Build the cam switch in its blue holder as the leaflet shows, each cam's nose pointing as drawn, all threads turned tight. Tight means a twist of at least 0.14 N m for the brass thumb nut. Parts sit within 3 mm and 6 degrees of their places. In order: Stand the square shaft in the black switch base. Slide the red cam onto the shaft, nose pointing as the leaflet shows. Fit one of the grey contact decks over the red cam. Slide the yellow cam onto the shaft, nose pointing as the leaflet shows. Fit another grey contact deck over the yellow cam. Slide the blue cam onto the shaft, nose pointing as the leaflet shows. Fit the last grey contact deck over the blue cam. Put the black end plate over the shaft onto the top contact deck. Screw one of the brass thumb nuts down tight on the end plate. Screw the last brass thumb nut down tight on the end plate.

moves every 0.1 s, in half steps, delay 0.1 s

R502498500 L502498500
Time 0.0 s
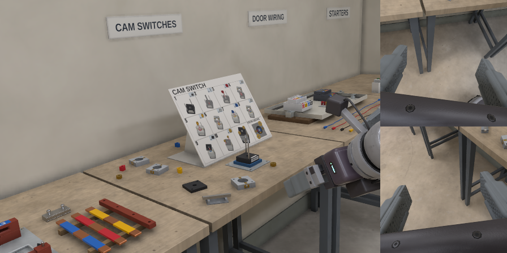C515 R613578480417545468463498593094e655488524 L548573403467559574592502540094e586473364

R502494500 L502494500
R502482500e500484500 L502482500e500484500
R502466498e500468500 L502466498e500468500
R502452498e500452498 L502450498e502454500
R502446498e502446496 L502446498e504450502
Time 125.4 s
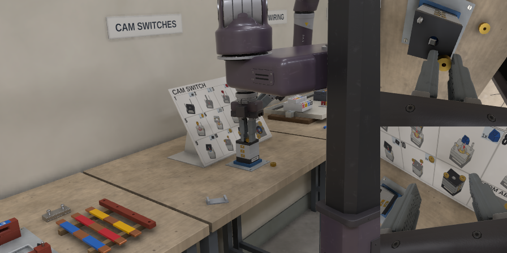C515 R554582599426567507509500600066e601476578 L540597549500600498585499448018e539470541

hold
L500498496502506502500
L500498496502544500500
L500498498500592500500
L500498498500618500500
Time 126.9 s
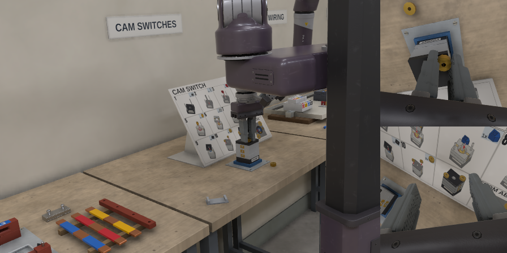C515 R554582599426567507509500600066e601476578 L540598549500600498405500470018e539470542

L498498496500622500500
L498498496500620500500
L500498498500620500500
L500498498500620500500
L500498498500622498500
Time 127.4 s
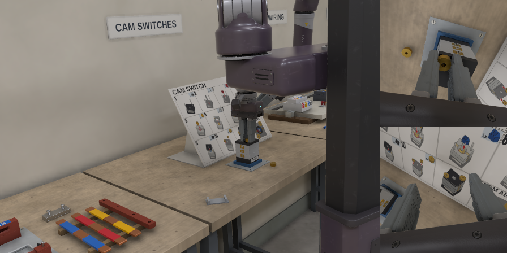C515 R554582599426567507509500600066e601476578 L540598549500600499430501572018e539470541

L500498498500622498500
L500500498500620500500
L500500498500620500500
L500500498500622500500
L500500498500620500500
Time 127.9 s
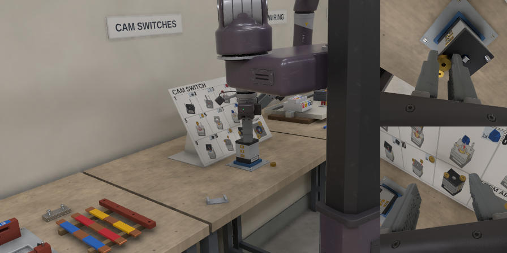C515 R554582599426567507509500600066e601476578 L540598549500600498544502590018e539470542

L500500498500622498500
L500500498500622498500
L500500498500622500500
L500500498502594500500
L500498498502548500500
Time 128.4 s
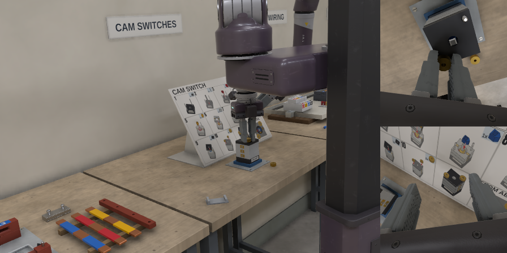C515 R554582599426567507509500600066e601476578 L540598548500600498599500513018e539470542

hold
L500498498500500500500
hold
hold
hold
L500498498500450500510
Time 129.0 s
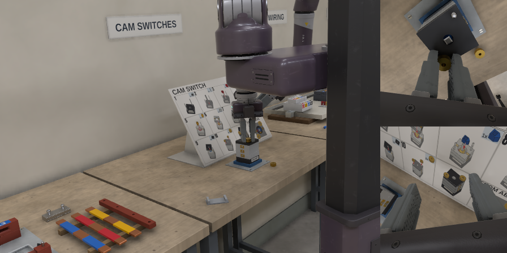C515 R554582599426567507509500600066e601476578 L540598548500600499600500501018e539470541

L498498498500402500509
L498498498500380500500
L500500498500378500500
L500500496500378500500
L500498496500378500500
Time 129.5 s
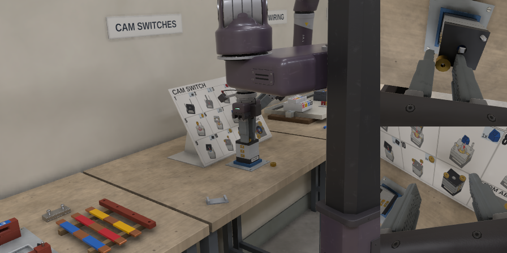C515 R554582599426567507509500600066e601476578 L540598549500600498560501580027e539470542

L498498496500380500500
L498498496500380500500
L500498496500378502500
L500498498500380502500
L500498496500380500500
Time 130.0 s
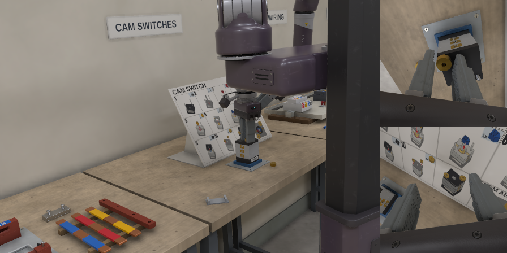C515 R554582599426567507509500600066e601476578 L540597549500600499456501590027e539470541

L500498496500378500500
L500500496500378500500
L500500496500380500500
L500498496500378500500
L500498498500378500500
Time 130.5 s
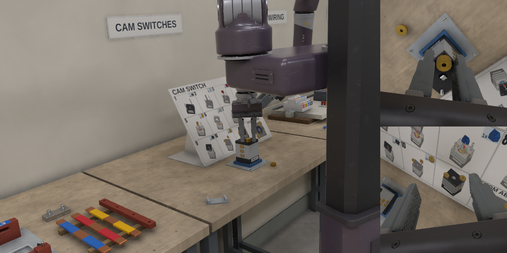C515 R554582599426567507509500600066e601476578 L540597549500600499400500501027e539470541

L500500496500380500500
L500498496500380500500
L500498496500380500500e500498502
L500498498500380500500e496500506
L500498498500378500500e496500506
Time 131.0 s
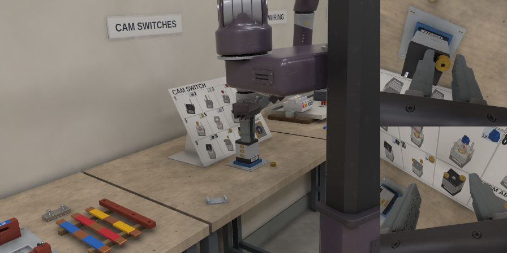C515 R554582599426567507509500600066e601476578 L540597549500600498455498411027e540470542

L500498498502378500500e496500504
L500498498502378500500e496500502
L500498498502382500500e496500500
L498498498500402500500
L500498496500420500500
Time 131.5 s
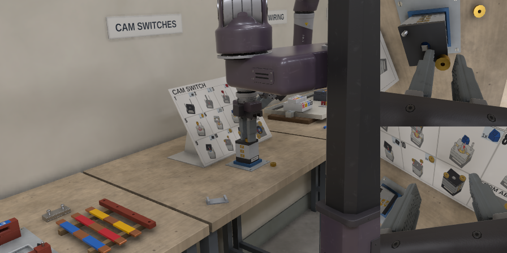C515 R554582599426567507509500600066e601476579 L540597549499600499558499418027e540470543

L500498498500432500500
L500498498500446500473
L500500498500470500500
hold
L500500496502500500500
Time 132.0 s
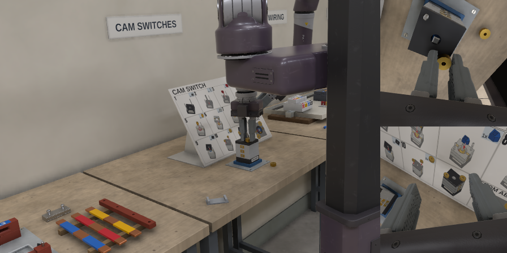C515 R554582599426567507509500600066e601476578 L540597549500600498588499453019e539470542

L500500496502520500500
L500500496500564500500
L500500498500604500500
L500500498500620498500
L500500498500622498500e495504482
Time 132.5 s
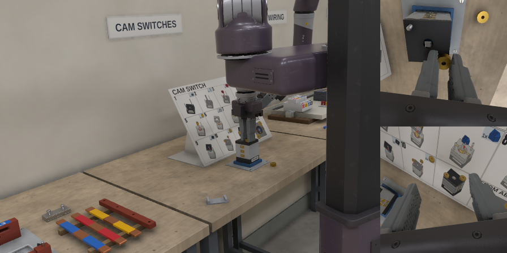C515 R554582599426567507509500600066e601476578 L540597549500600499553499415018e539470542

L500500498500622498500
L500500498500620500500
L500500496500608500500
L500500496500600498500
L500500496500602498500
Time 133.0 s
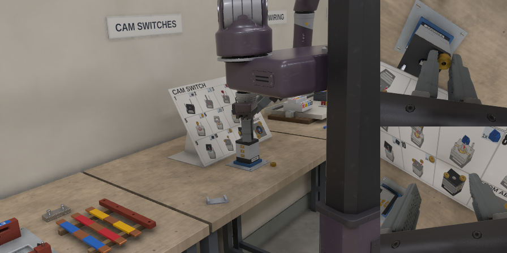C515 R554582599426567507509500600066e601476578 L540597549500600499453499412018e539470540

L500500496500612500500
L500500496500620500500
L500500496500622500500
L500500496500620500500
L500500496500620500500
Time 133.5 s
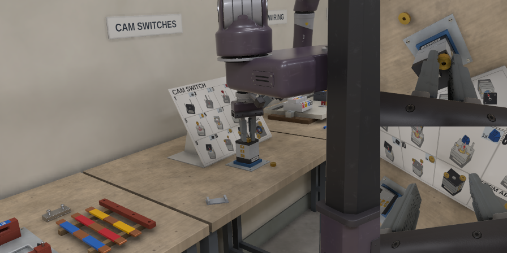C515 R554582599426567507509500600066e601476578 L540597549500600499400500496018e539470541

L498500496500622500500
L498500496500622500500
L498500498500622500500
L498500498500622500500
L500500498500622500500
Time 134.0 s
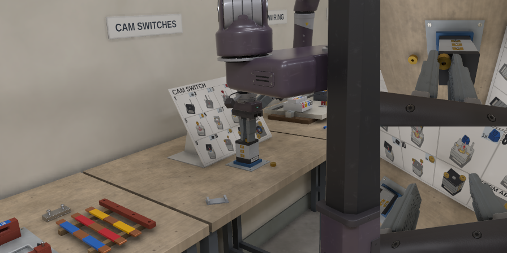C515 R554582599426567507509500600066e601476578 L540597549500600499452501588018e539470541

L500500498500622500500
L500500498500620500500
L500500500500622498500
L500500500500622498500
L500500500500620500500
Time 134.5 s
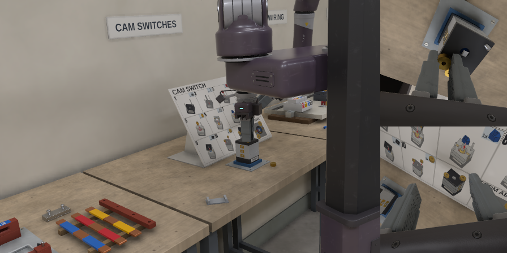C515 R554582599426567507509500600066e601476578 L540597548500600498558501581018e539470541

L500500500502618500500
L500500500502618500500
L500500500502586500500
L500500500500538500500
hold
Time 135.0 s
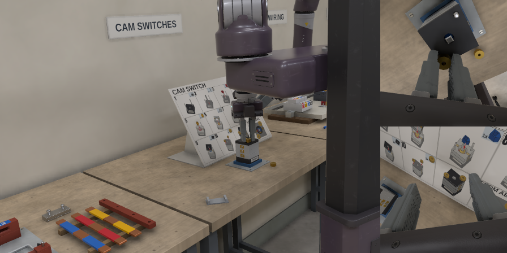C515 R554582599426567507509500600066e601476578 L540597548500600499600500502018e539470541

hold
L500500500502448500510
L500500500502400500509
L500500500500376500500
L500500498500376500500
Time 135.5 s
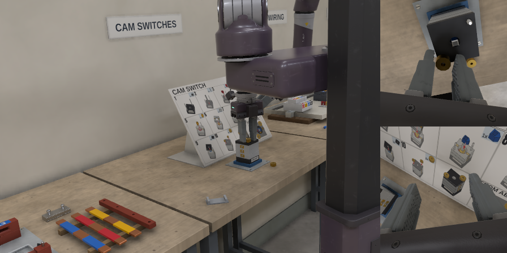C515 R554582599426567507509500600066e601476578 L540597549500600499590501544027e539470541

L500498498500378500500
L500498498500378500500
L500498496500378500500
L500498496500378500500
L500500496500380500500
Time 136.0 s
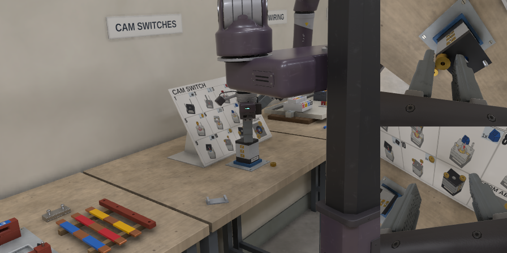C515 R554582599426567507509500600066e601476578 L540597549500600499499501600027e539470541

L498500496500378500500
L498498498500380500500
L500498498500380500500
L500500496500380500500
L500500496500378500500
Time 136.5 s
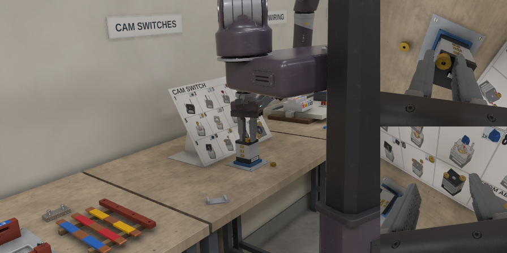C515 R554582599426567507509500600066e601476578 L540597549500600499410501543027e539470541

L500498496500378500500
L500498496500380500500
L500498496500378500500
L500500496500382500500
L500500496500392500500
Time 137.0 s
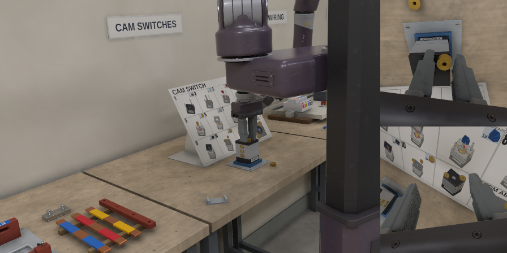C515 R554582599426567507509500600066e601476578 L540597549500600499421499438027e539470542

L500500498500404500500
L500498498500406500500
L500498498500396500500
L500498496500388500500
L500498498500384500500
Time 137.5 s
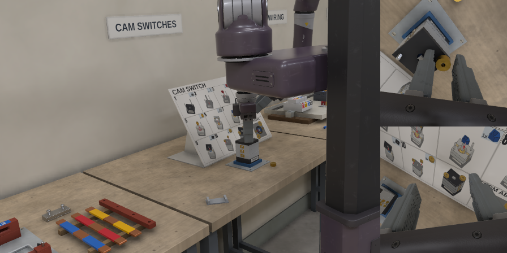C515 R554582599426567507509500600066e601476578 L540597549500600499504499400027e539470541

L500498498500380500500
L500500498500380500500
L500500498500394500473
L500498498500438500500
hold
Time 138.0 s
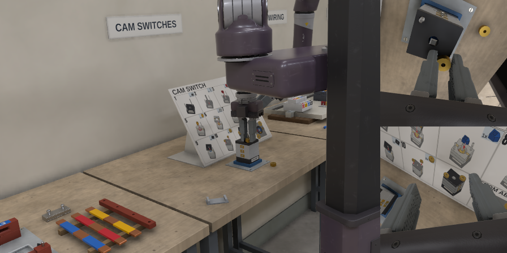C515 R554582599426567507509500600066e601476578 L540598549500600498587499450018e539470541

hold
L500498496500516500500
L500498496500560500500
L500498496502602500500
L500498496502620500500
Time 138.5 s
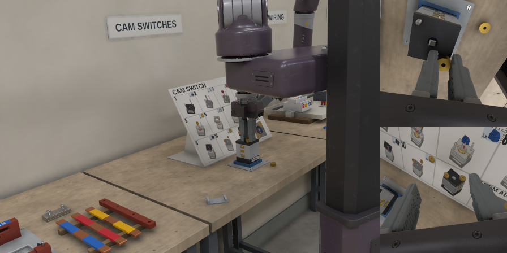C515 R554582599426567507509500600066e601476578 L540598549500600498572499430018e539470541

L498498496500622500500
L498498498500622500500
L500498498500616500500
L500498498500606500500
L500498498500598498500
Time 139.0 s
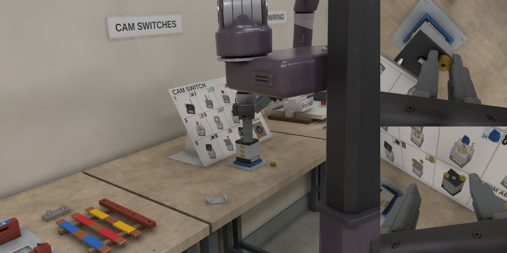C515 R554582599426567507509500600066e601476578 L540598549500600499472499404018e540470542

L500498498500600498500
L500498498500610498500
L498498498500620498500
L498498498500620500500
L500500498502620500500
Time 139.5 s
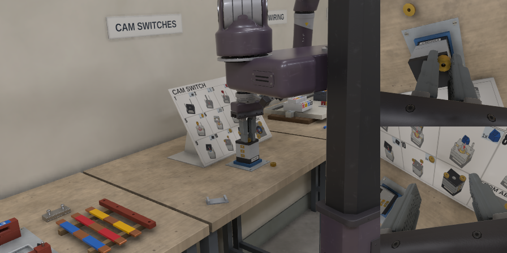C515 R554582599426567507509500600066e601476578 L540597549500600498402500482018e539470542

L500500500502622500500
L500498500500622500500
L500498500500622500500
L500498500500620500500
L500500500500622498500
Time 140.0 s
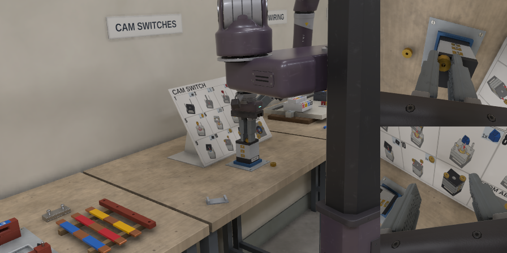C515 R554582599426567507509500600066e601476578 L540598549500600498432501574018e539470542

L500500498500622498500
L500500498502620498500
L500500498502622500500
L500498500502622500500
L500498500500620500500
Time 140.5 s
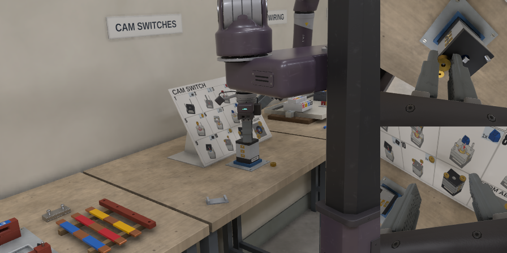C515 R554582599426567507509500600066e601476578 L540598549500600499547501588018e539470541

L500498498500620500500
L500500498500622498500
L500500498500620498500
L500498498500590500500
L500498498502542500500
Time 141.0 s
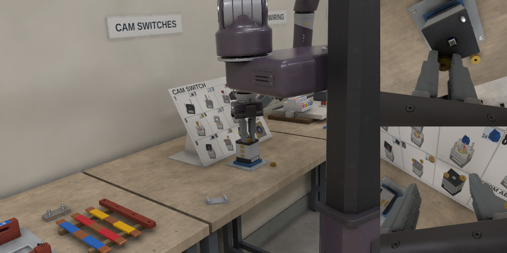C515 R554582599426567507509500600066e601476578 L540598549500600498600500506018e539470542

hold
hold
L500498498500490500510
L500498498500452500509
L500498498500412500500
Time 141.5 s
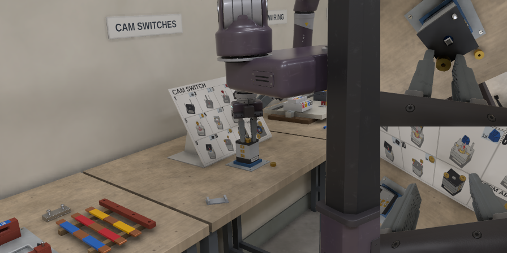C515 R554582599426567507509500600066e601476578 L540598549500600498599500515027e539470541

L500498498500392500500
L500498496500388500500
L500500496500386500500
L498500496500388500500
L498498498500390500500
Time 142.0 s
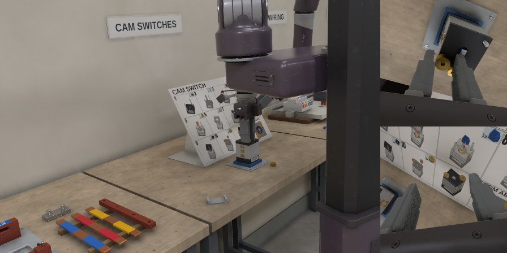C515 R554582599426567507509500600066e601476578 L540598549500600499549501587027e539470541

L500498498500390500500
L500498496500388500500
L500498496500388502500
L500498496500388502500
L500500496500388500500
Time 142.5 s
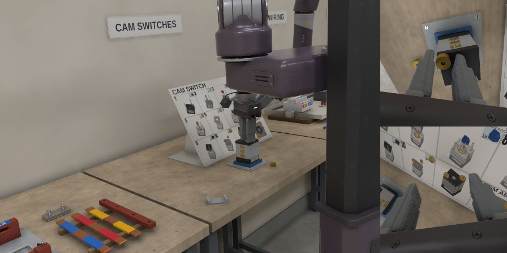C515 R554582599426567507509500600066e601476578 L540597549500600499442501581027e539470541

L500500496500390500500
L500498496500388500500
L500498496500388500500
L500498496500388500500
L500498496500390500500
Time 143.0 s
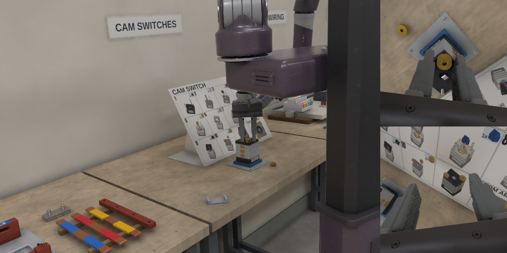C515 R554582599426567507509500600066e601476578 L540597549500600499400500503027e540470541

L500498498500388500500
L500500498500388500500
L498500496500388500500
L498498496500388500500
L500496498500390500500
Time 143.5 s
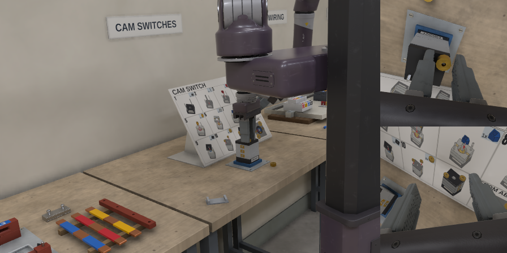C515 R554582599426567507509500600066e601476578 L540597549500600498446498416027e539470541

L500498498500388500500e502500506
L500498498500388500500e500500500
L500498498502388502500e500500498
L500498498500396502473e500502498
L500498498500434500500e500500500
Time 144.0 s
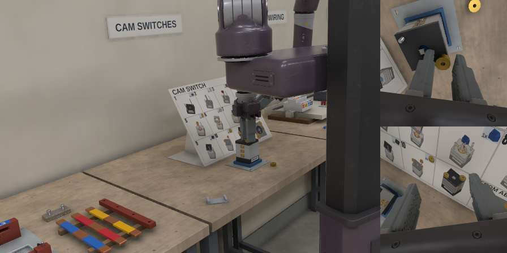C515 R554582599426567507509500600066e601476578 L540597549500600499544499410027e539470541

Le505498544
Le507498544
L500500498500510500500e500502500
L500500498500550500500e500500498
L500500498502594500500
